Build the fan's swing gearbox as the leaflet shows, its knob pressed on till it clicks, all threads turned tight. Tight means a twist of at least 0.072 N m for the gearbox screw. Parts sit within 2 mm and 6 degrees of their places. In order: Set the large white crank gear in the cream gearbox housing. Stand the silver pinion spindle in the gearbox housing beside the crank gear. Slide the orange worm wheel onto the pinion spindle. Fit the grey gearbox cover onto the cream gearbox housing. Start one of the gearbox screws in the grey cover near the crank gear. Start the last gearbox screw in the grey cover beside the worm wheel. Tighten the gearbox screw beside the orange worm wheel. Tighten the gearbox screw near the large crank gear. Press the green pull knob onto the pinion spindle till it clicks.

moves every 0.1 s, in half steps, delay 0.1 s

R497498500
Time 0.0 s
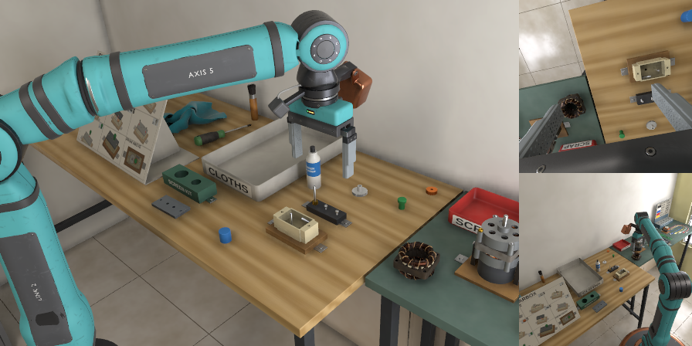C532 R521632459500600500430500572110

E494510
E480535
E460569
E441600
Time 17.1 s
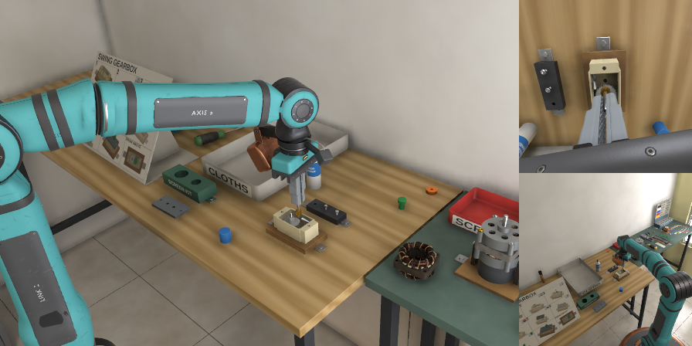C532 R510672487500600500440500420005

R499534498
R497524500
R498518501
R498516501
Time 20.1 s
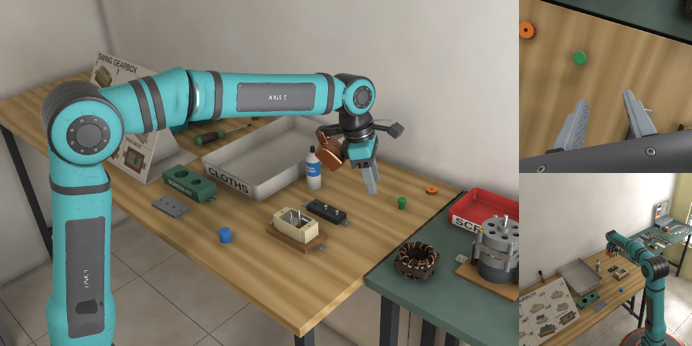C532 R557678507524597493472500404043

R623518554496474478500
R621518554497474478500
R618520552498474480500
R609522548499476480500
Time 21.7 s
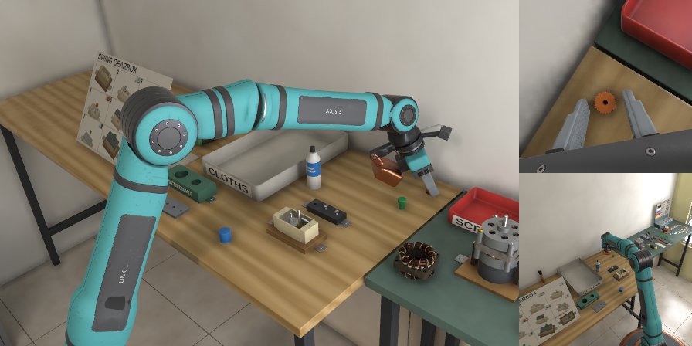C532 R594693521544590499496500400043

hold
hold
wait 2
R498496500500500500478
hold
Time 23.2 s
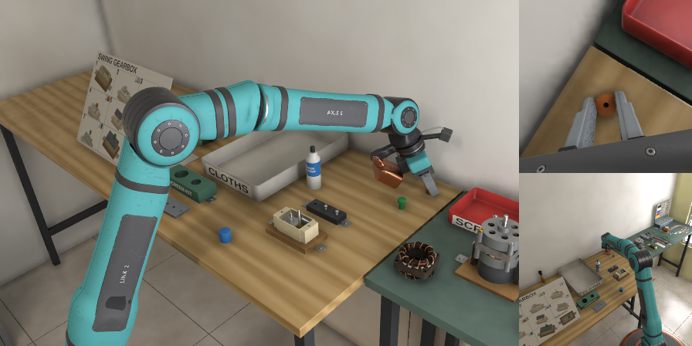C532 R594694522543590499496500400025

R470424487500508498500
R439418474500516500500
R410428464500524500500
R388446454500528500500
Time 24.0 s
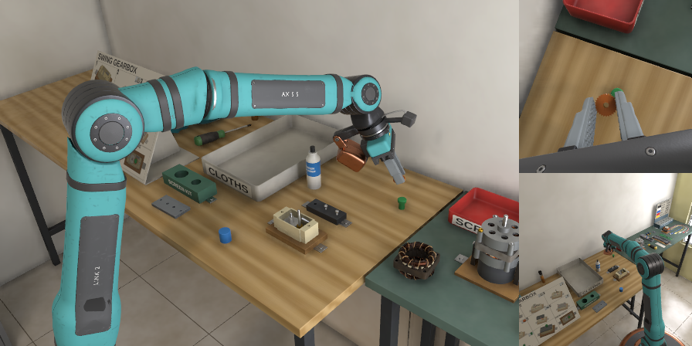C532 R569677511543590488473500404025

R371478447501534502500
R370480447501534502500
R371480445501534502500
R370480446498534501500
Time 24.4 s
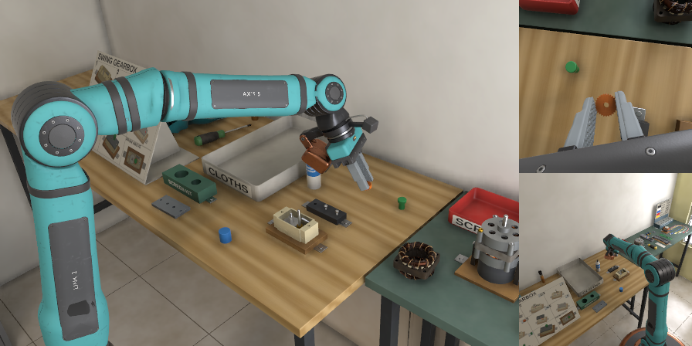C532 R548674502539590481455501411025

R370480447498534501500
R370480447498534501500
R374480449501534502500
R381484451501532502500
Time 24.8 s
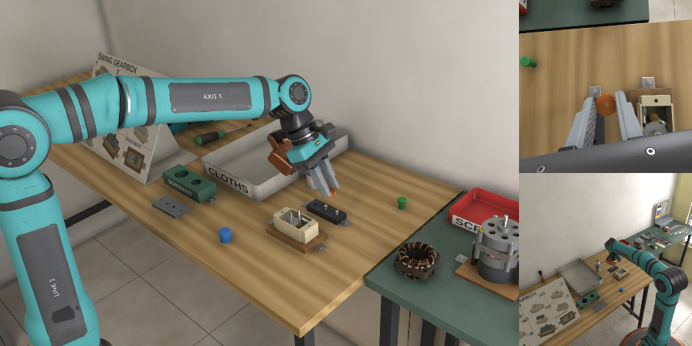C532 R523670492534590472436500423025

R407498463501526502500
R436514474499516501500
R468518487499508501500
hold
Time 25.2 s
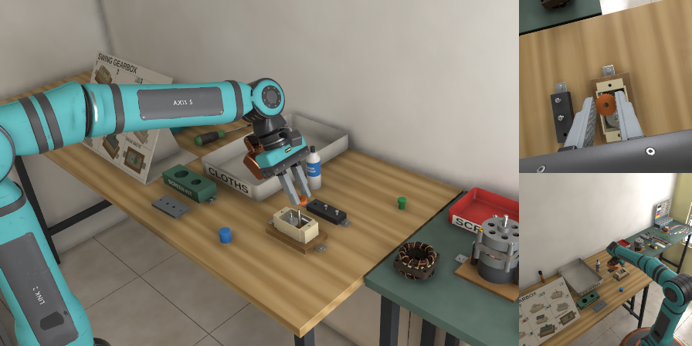C532 R511671487531590468428500431025

hold
hold
R499506499
R499514499500502500500
R499522499
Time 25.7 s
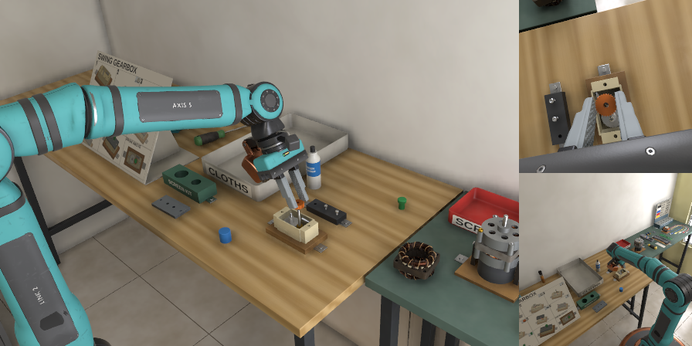C532 R510673486530590468427500431025

R500522500
R500528500
R499536499
R499536499
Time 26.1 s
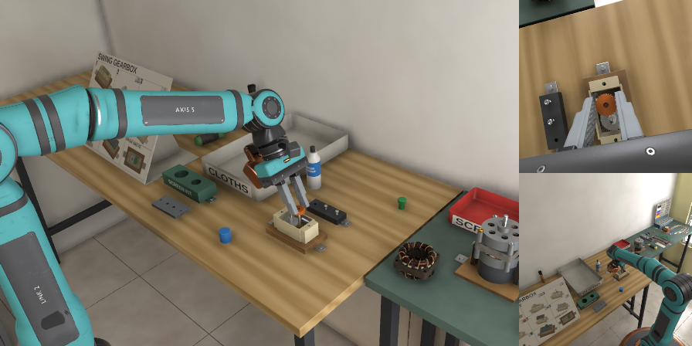C532 R510677486530590468427500432025

R499530499
R497518500
hold
hold
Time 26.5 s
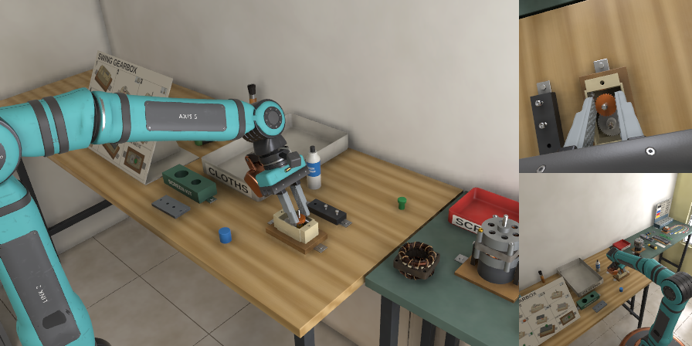C532 R510682486530590468427500432025

hold
R499496499501500499510
R499496499501500499506
hold
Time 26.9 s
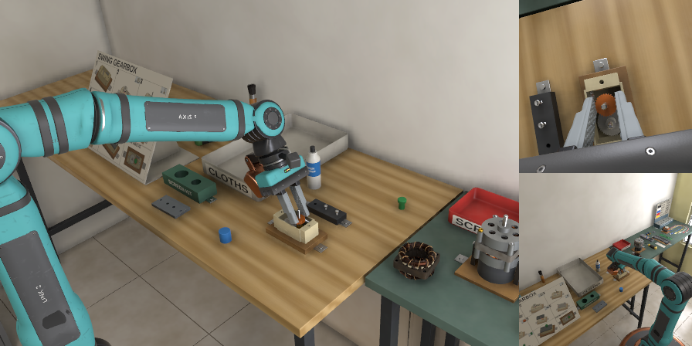C532 R510682486530590468427500432025

R499498499500500500500
hold
hold
hold
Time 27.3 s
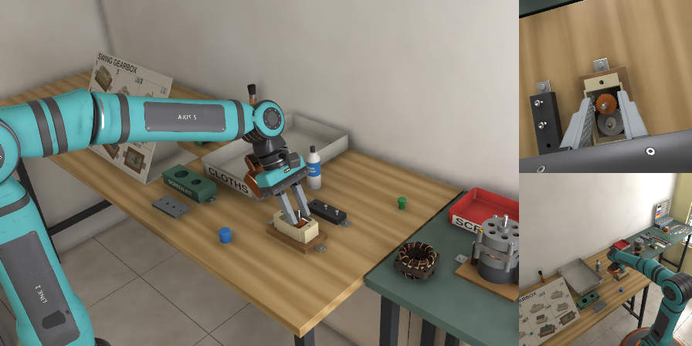C532 R510682486530590468427500432031

hold
R500472500
R500446500
R499426499
R493430502501502501500
R469450512503514503500
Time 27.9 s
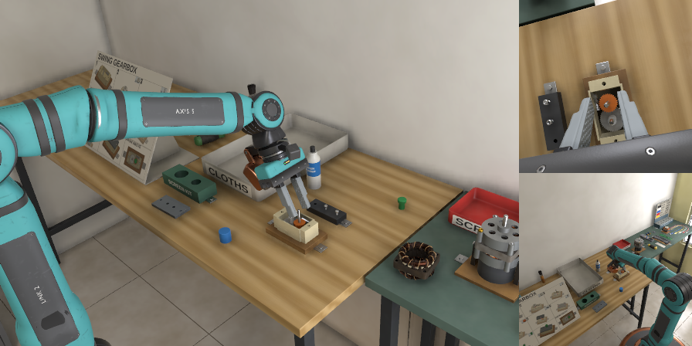C532 R510676486530590468427500432031

R440474526506530505540
R411496539510544507540
R395510546514552509540
R389518549516558509540
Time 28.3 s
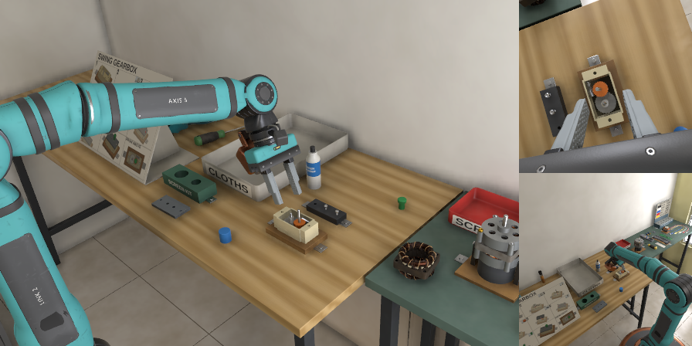C532 R503670490524591467418500442054

R388520552516558508538
R389520555517560506500
R389520556517558506500
R388520555517558505500
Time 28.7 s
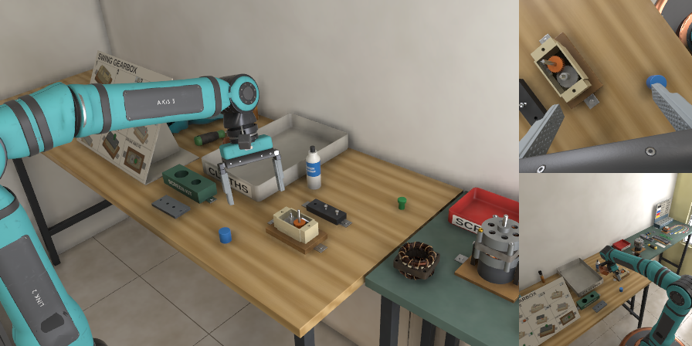C532 R482673500508595471403501476110

R387520555520558504500
R389518556520560500500
R390520557520560499500
R391520556518558497500
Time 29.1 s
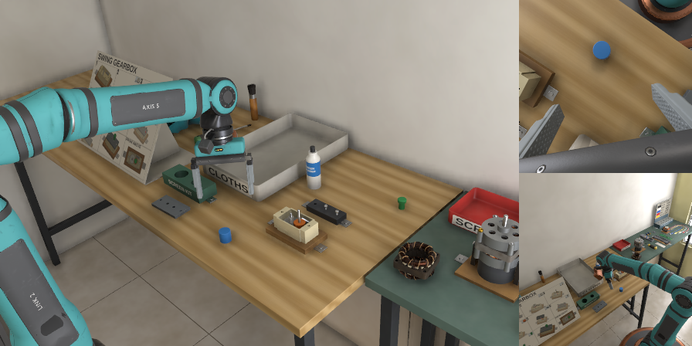C532 R466676508500598479400501506110

R391520557518558497500
R392520556518558496500
R394518555519558494500
R397520554517558493500
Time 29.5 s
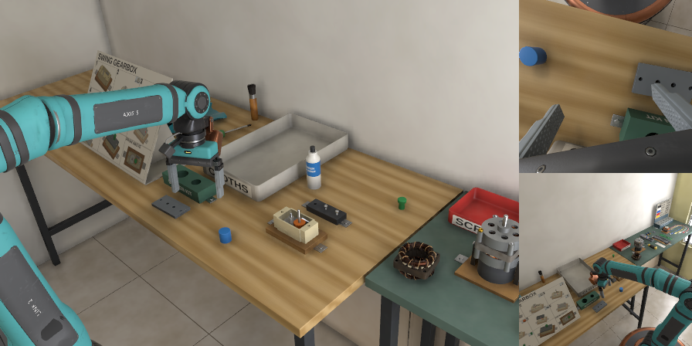C532 R448680518497599489408501539110

R404522550516554492500
R429532538511540495500
R455538524508526497500
R478532511504512499500
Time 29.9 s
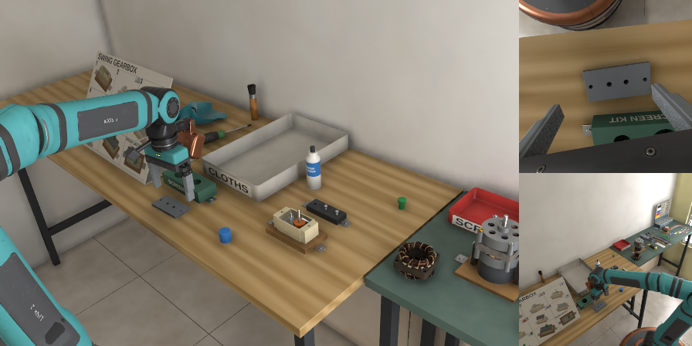C532 R432685527500600499425501567110

hold
hold
hold
hold
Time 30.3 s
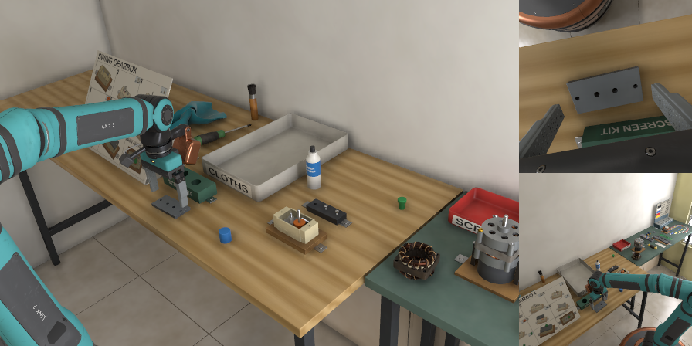C532 R430688528500600500428500569110

hold
hold
R500498497
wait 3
R499514499
R499530499
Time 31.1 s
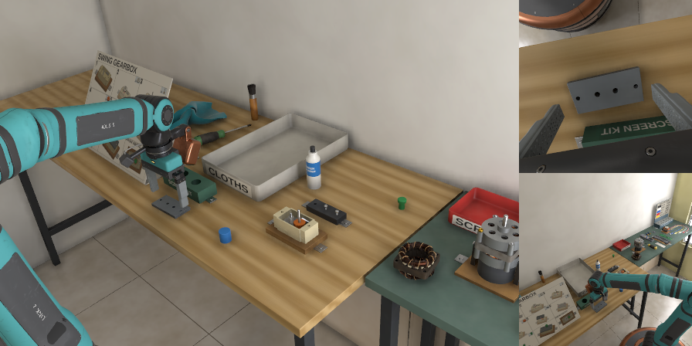C532 R430688528500600500428500569110

R497540500
R497536500
R499522499
R497510497
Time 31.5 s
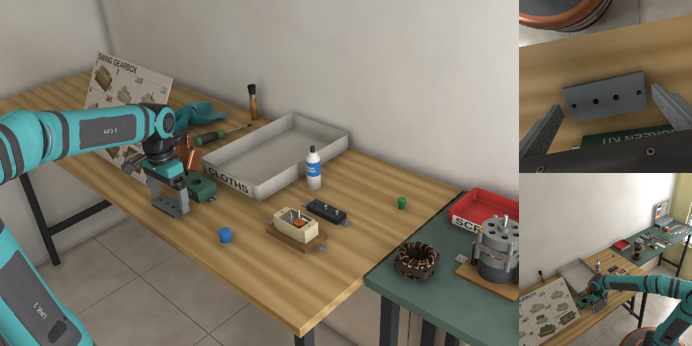C532 R430694528500600500428500569110

hold
hold
hold
R500498500500500500480
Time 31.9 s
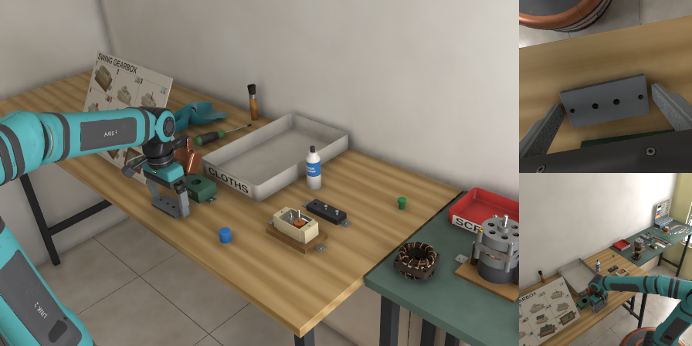C532 R429695528500600500428500569110

hold
hold
hold
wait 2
R500476497500500500490
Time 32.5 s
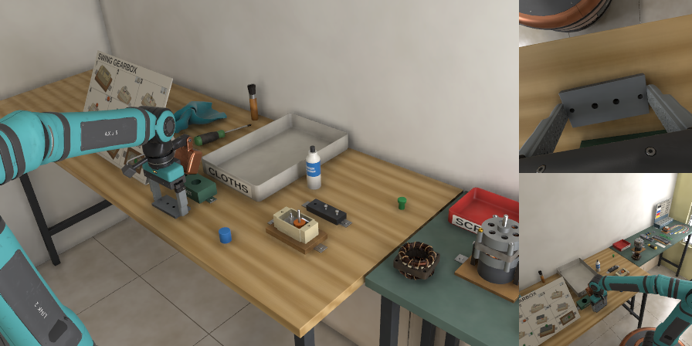C532 R430695528500600500428500569097

R506452494
R527428485
R552420473500502500500
R580430460
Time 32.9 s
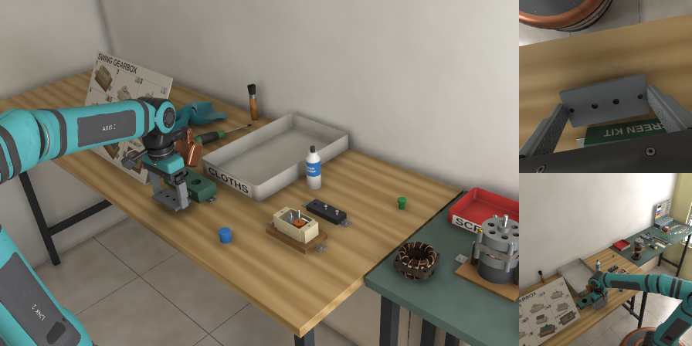C532 R432688527500600500428500569097

R599446450
R611462445499502499500
R617472442
R618478441500502497500
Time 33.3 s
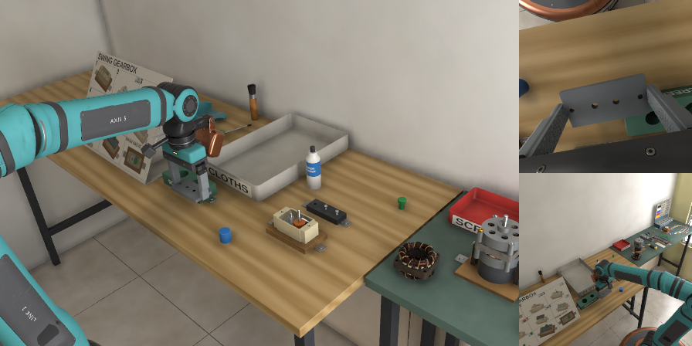C532 R448679519499600500429499570097

R619480439500502497500
R619482439
R619482438499504499500
R619482441
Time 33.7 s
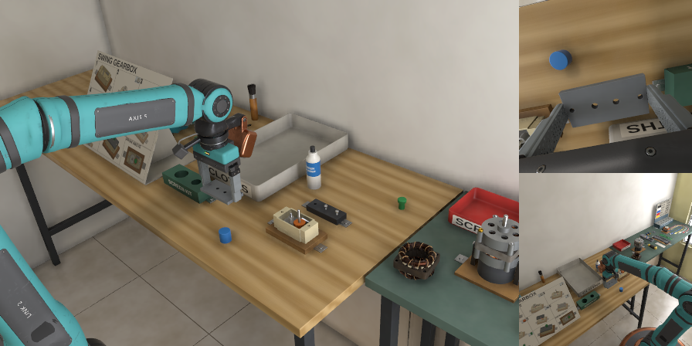C532 R468675509500600501429499571097

R619482440
R619480441499502499500
R618482439
R615482442499502499500
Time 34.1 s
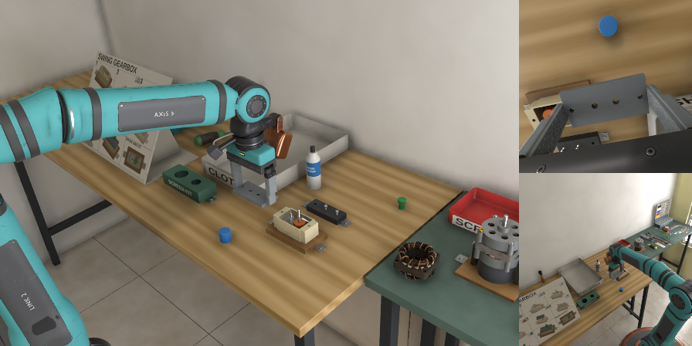C532 R491672498499600501431499572097

R608486445499502499500
R584500458
R556516470
R528518485
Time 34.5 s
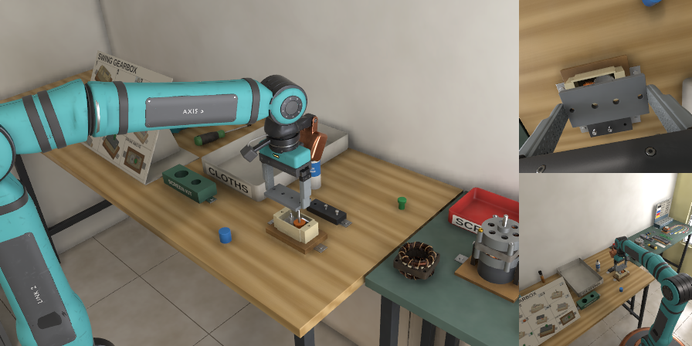C532 R505671491499600500432499573097

hold
hold
hold
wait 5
R497506500
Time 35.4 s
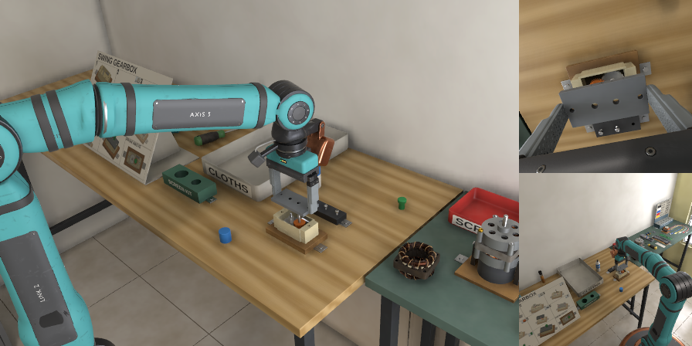C532 R508673490500600500431500573097

R497516500
R497522500
R497522500
R496528499
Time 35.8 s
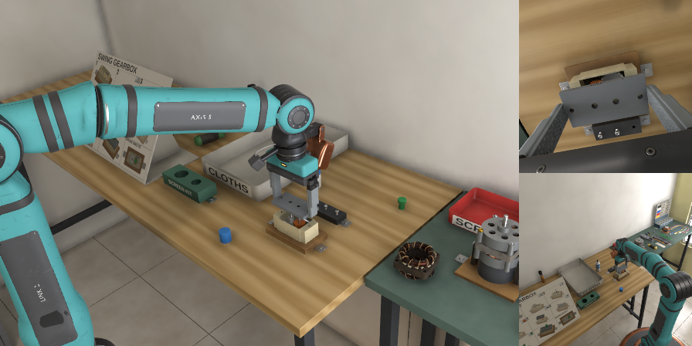C532 R508676490500600500431500573097

R496534499
R499536499
R499528499
R499518499
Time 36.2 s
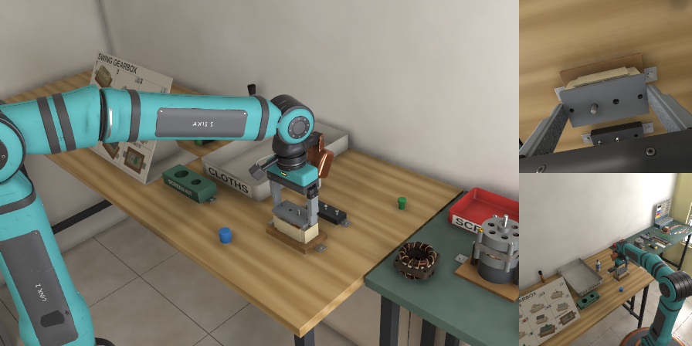C532 R507682490500600500431500573097

hold
hold
hold
R500498500500502500510
hold
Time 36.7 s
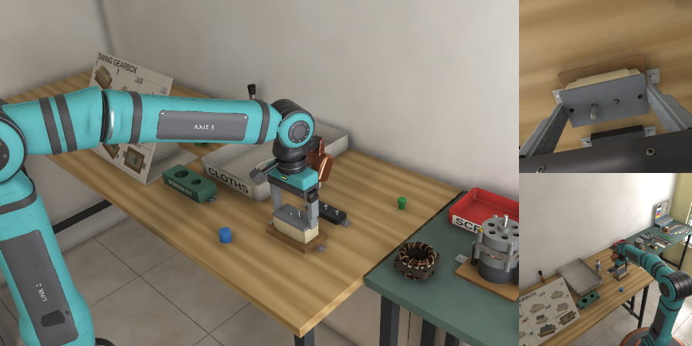C532 R507683490500600500431500573097

hold
R497498500
hold
hold
R499472499
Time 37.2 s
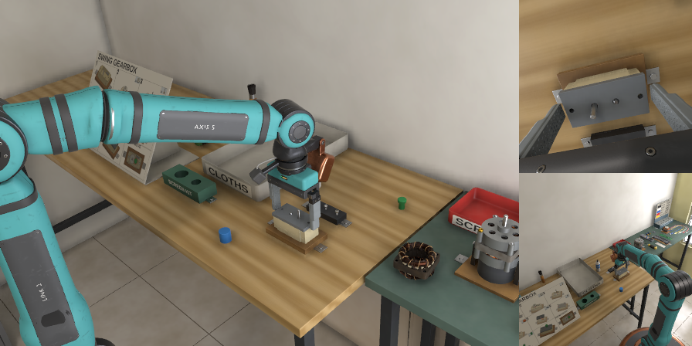C532 R507683490500600500432500573107

R499448499
R499430499
R499434501500494500500
R515454514500464500500
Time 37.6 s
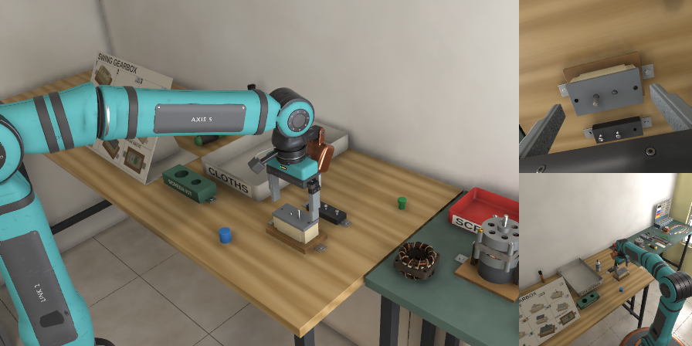C532 R507676490500600500432500573107

R529478527500428500460
R546504542500396500460
R552518548500378500460
R555524552502368499460
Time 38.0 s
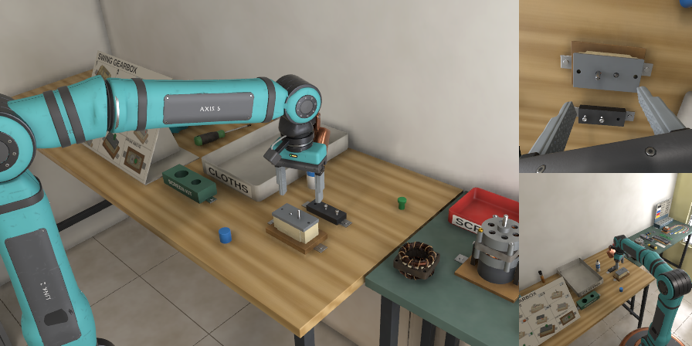C532 R513672494500600500408500539066

R554526552502366499462
R554528552502368500500
R550530548500376500500
R540536536500404500500
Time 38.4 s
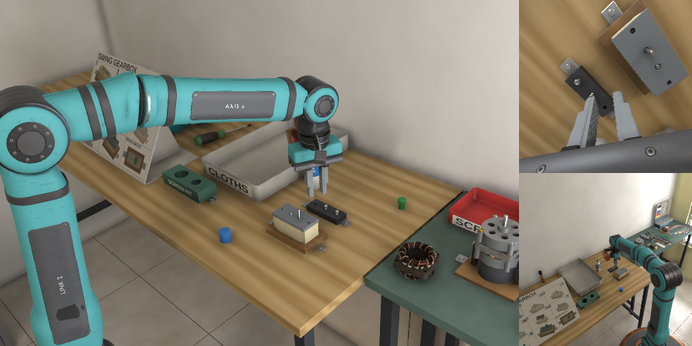C532 R523678504500600500410500456021

R524540523500438500500
R509530511500470500500
hold
R499502501501496499500
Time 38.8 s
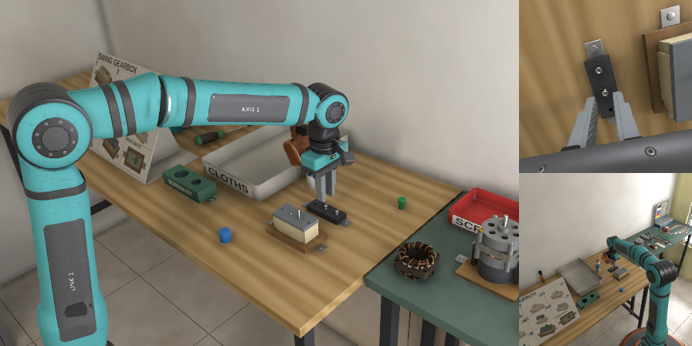C532 R527684507500600500426500433021

hold
hold
hold
R497512500
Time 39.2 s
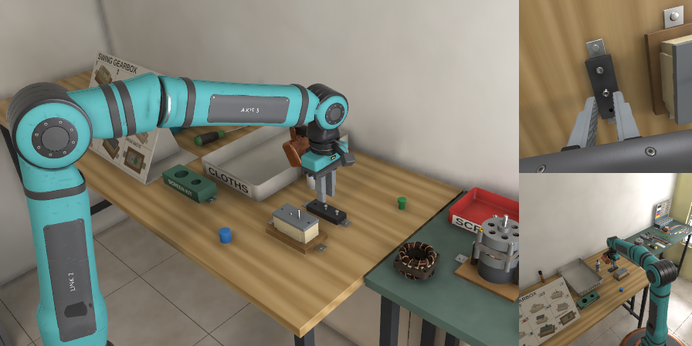C532 R527684507500600500427500432021

R497526500
R497536500
R497532500
R497520500
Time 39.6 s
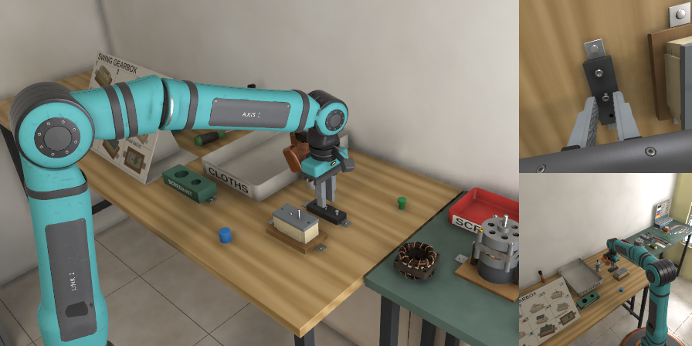C532 R527688508500600500427500432021

hold
hold
hold
R497498500500500500480
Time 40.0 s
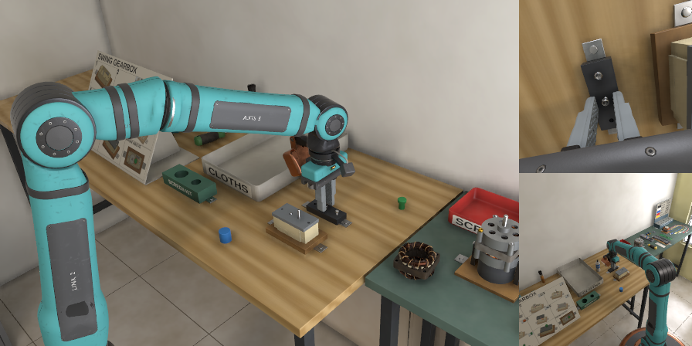C532 R527690508500600500427500432021

hold
hold
R499498499
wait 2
R499478499
R497458500
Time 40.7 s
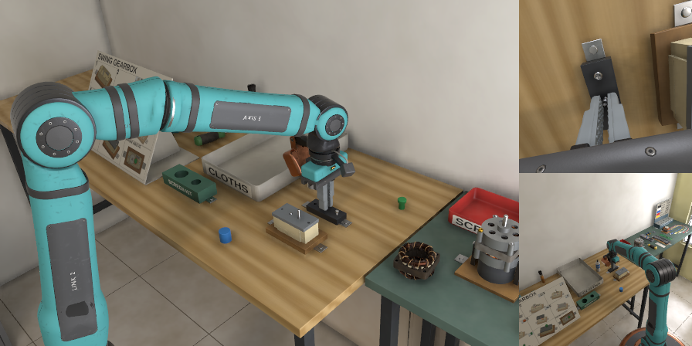C532 R527690507500600500427500432008

R497444500
R494442500500496500500
R480450492500476500500
R458458483500452500500
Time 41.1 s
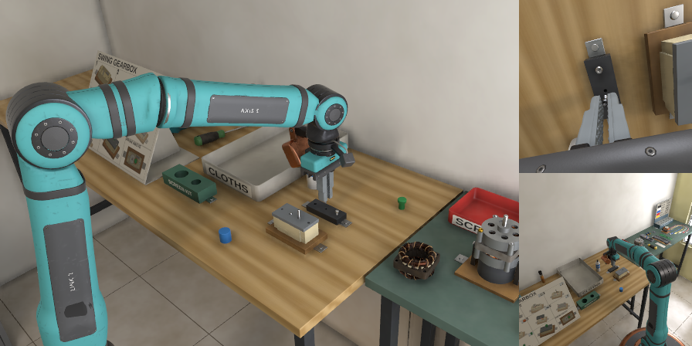C532 R526682507500600500427500431008

R438466475500430500500
R424472470500416500500
R420476468500408500500
R418476468500406500500
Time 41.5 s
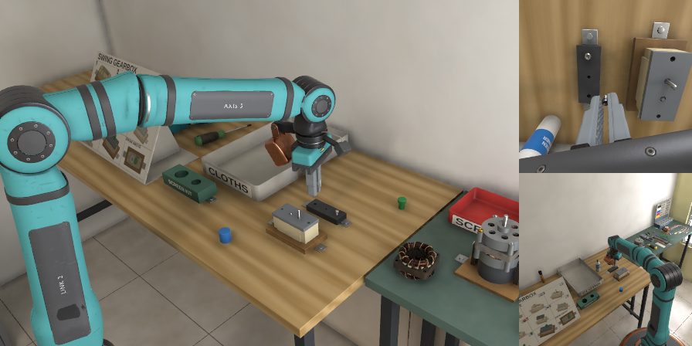C532 R518677504500600500454500411008

R421478468500410500500
R427484472498416500500
R444498478498434500500
R461512484498456500500
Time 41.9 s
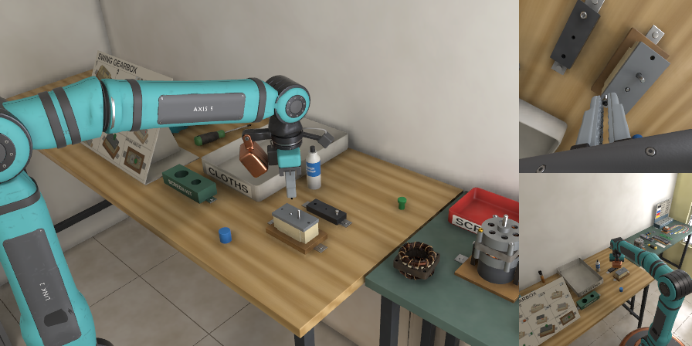C532 R504674498500600500511500401008

R481514493500476500500
R491508496
hold
hold
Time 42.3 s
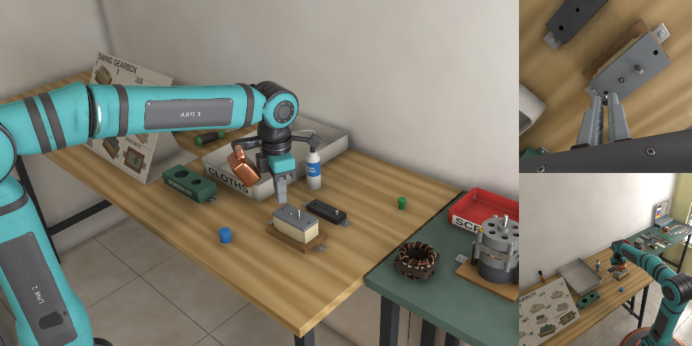C532 R500676497500600500526500403008

R498498499
hold
R498504499
R498512499
R498518499
R498518499
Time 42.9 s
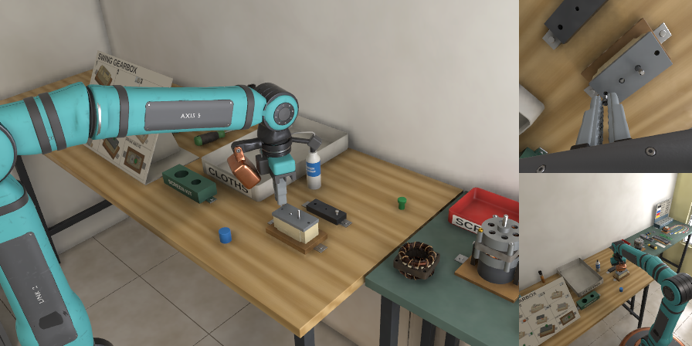C532 R500677497500600500526500403008

R498516499
R498516499
R498514499
hold
